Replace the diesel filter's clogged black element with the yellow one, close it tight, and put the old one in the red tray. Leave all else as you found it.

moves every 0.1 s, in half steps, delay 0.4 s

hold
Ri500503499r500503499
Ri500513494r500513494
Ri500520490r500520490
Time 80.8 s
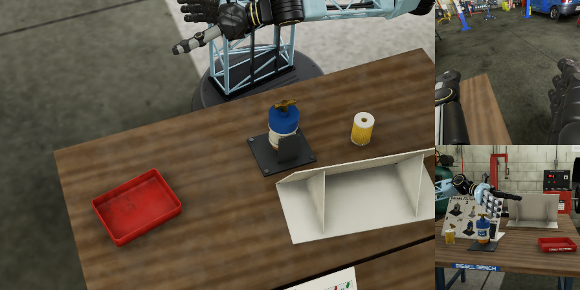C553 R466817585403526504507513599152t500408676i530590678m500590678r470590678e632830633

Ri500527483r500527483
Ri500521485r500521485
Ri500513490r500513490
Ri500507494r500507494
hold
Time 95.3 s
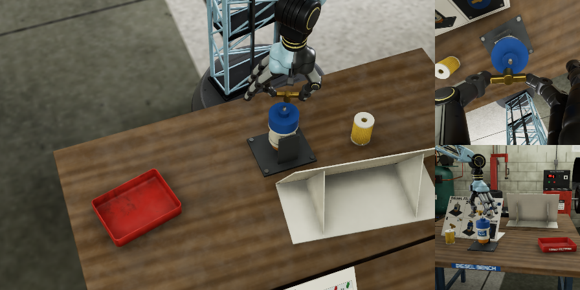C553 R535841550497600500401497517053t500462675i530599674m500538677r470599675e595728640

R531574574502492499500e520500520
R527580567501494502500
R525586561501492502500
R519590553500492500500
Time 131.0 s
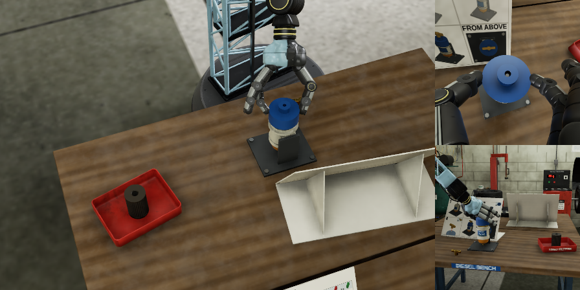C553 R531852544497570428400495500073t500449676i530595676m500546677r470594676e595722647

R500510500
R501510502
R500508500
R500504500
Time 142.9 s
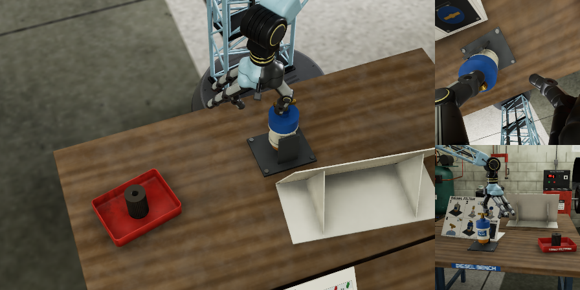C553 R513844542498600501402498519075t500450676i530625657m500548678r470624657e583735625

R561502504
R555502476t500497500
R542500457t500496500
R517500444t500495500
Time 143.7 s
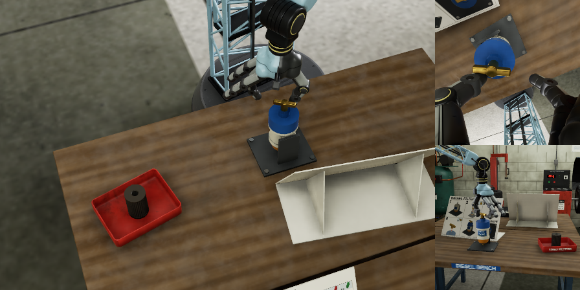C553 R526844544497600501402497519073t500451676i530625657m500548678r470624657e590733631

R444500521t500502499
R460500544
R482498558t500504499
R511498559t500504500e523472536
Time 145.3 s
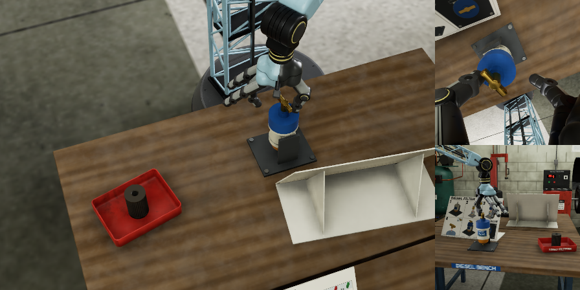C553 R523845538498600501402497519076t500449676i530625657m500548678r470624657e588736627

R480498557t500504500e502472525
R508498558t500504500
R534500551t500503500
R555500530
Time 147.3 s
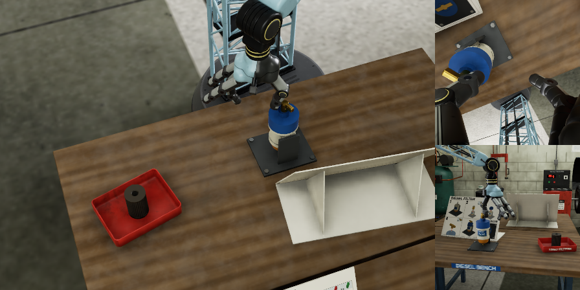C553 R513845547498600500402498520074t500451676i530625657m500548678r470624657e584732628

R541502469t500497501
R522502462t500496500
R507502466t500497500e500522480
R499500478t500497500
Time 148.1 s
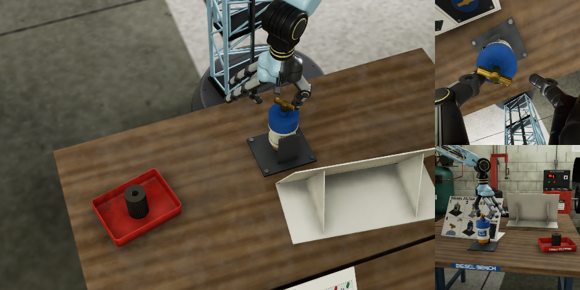C553 R526845543498600501402498519075t500450676i530625657m500548678r470624657e591734631

R496498495
R494498492t500501500
R493498490
R493498490t500502500
R492498488
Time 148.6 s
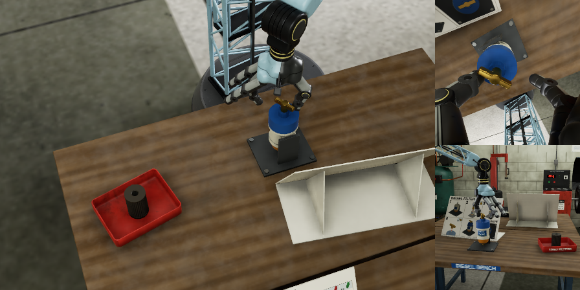C553 R526845543498600501402498519076t500449676i530625657m500548678r470624657e591734630

R492500486t500503500
R491500489
R489498490t500504500
R486498489t500505500
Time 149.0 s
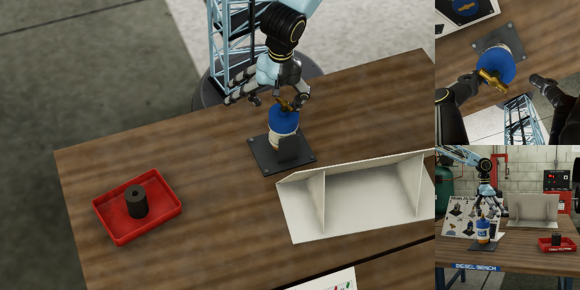C553 R525845542498600501402498519077t500448676i530625657m500548678r470624657e590735629

R486500489t500506500
R484500489t500507500
R483498492t500509499
R482498493t500510499
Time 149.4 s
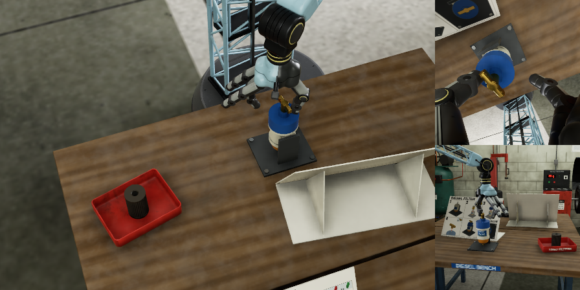C553 R524845540498600501402498518078t500447676i530625657m500548678r470624657e588736627

R481500491t500512499
R497500499500500500500t500514499
R502500499500502500500t500515499
Rt500515499
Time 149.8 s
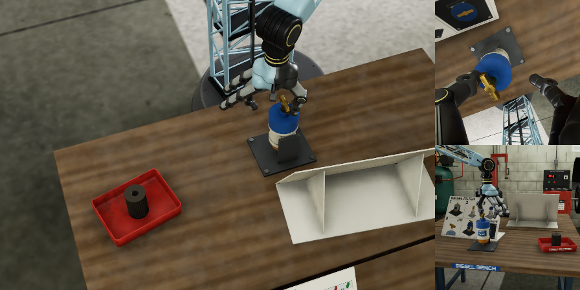C553 R523845539498600501402498517080t500444676i530625657m500548678r470624657e587736626

Rt500514499
R491498500t500514499
hold
Rt500513499m500501500
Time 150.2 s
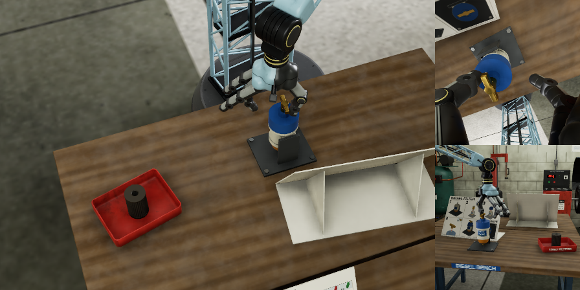C553 R523845538499600501401498517078t500447676i530625657m500548678r470624657e587736626

R497496499498504501500t500509499m500505500
R504492500t500504499m500508500
R506478499t500499500m500510500
R503460501498502501500t500492500m500511500
R505452506490500502500t500485500m500511500
R509456516477496502500t500481500m500511500
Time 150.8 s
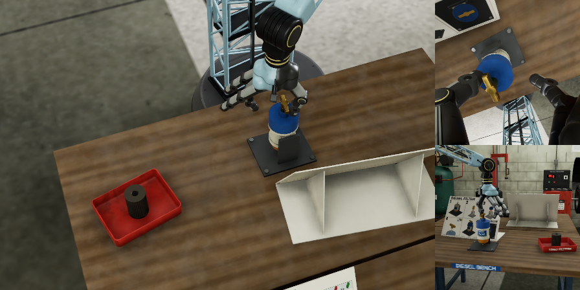C553 R524845538498600501402498518078t500449676i530625657m500551678r470624657e588736627

R512460523469494503500t500484500m500508500
R510462528464494503500e510430592
R511464530462494504500e500428598
R512464532462494504500
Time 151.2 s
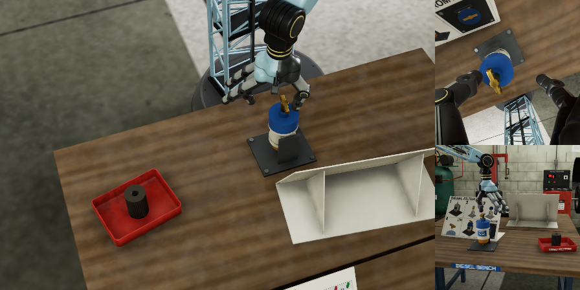C553 R525837539497600495402498518100t500440676i530625657m500564678r470624657e589728635

R512464532462494504500e479430599
R510466533462494504500e482444593
R511472530467496504500e480454583
R510476526470496502500e471458572
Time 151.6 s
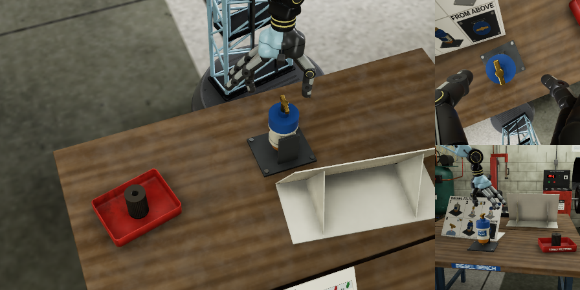C553 R528829544497595469401501513118t500428676i530625657m500570678r470624657e588712656

R508478523473496503500e459460564
R507484521477496502500e448462556
R509488520481498502500e458472543
R507492515486498502500e483486530
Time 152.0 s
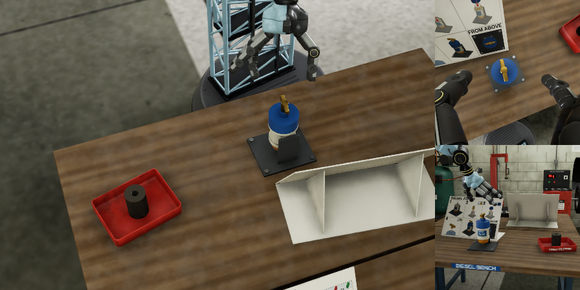C553 R530822550496583445400502509119t500428676i530625657m500570678r470624657e582702673

R505496506492498501500e498496514
Re502500504
hold
hold
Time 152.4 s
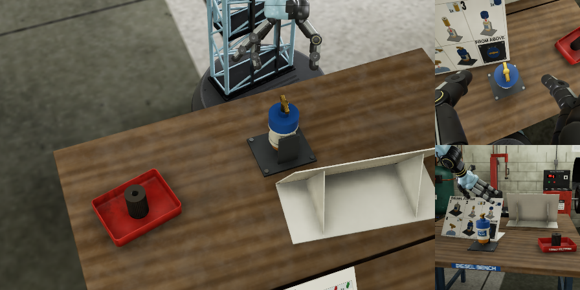C553 R531819554496574432400501506119t500428676i530625657m500570678r470624657e574696683

hold
R500498500
hold
hold
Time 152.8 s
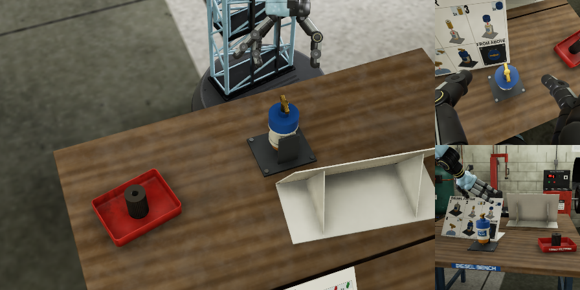C553 R532818555497572431400501506119t500428676i530625657m500570678r470624657e574696683

hold
hold
hold
hold
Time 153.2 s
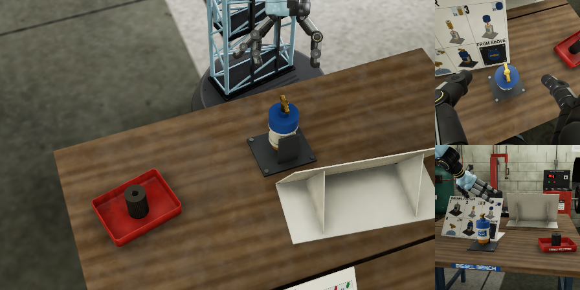C553 R532818555497572431400501506119t500428676i530625657m500570678r470624657e574696684

hold
hold
hold
hold
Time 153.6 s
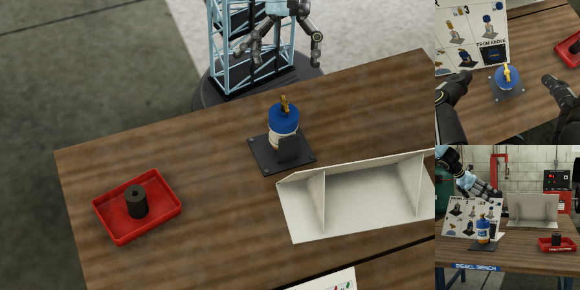C553 R532818555497572431400501506119t500428676i530625657m500570678r470624657e574696684

hold
hold
hold
hold
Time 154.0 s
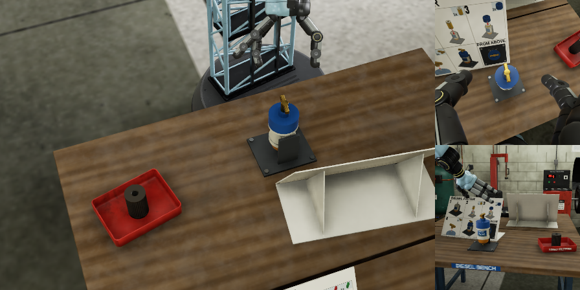C553 R532818555497572431400501506119t500428676i530625657m500570678r470624657e574696684

done
